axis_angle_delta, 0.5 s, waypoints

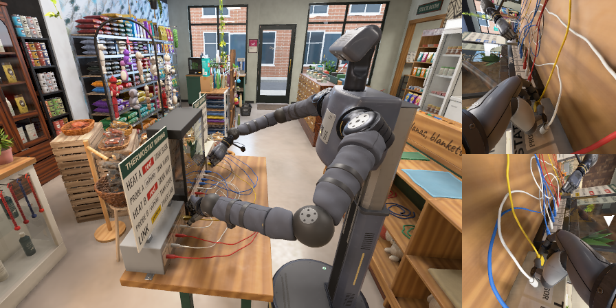R 633 -255 924, 66 0 -75, 0 100 0, 3, tips 20 34 106, 18 59 108, 6 45 62, -10 43 56, -22 42 50. L 631 209 924, 66 -1 -75, 1 100 0, 3, tips 19 -33 107, 19 -59 108, 6 -45 63, -10 -42 56, -22 -42 51. Base. Camera 388 901 1526, 10 -91 -41, -99 -11 0

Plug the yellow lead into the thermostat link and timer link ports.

right position: 1.0 -0.2 -0.2; rotation: 0.08 -0.22 -0.97 0.4; gripper: 0.0; thumb: 0.1 2.0 -1.3; index: 0.5 -2.2 -1.5; middle: 0.0 0.0 0.0; ring: 0.0 0.0 0.0; little: 0.0 0.0 0.0
left position: 1.3 0.2 0.0; rotation: 0.01 -1.00 0.01 3.5; gripper: 0.0; thumb: 0.2 -2.2 -1.3; index: 0.4 2.0 -1.4; middle: 0.0 0.0 0.0; ring: 0.0 0.0 0.0; little: 0.0 0.0 0.0
base: 0.0 0.0 0.0
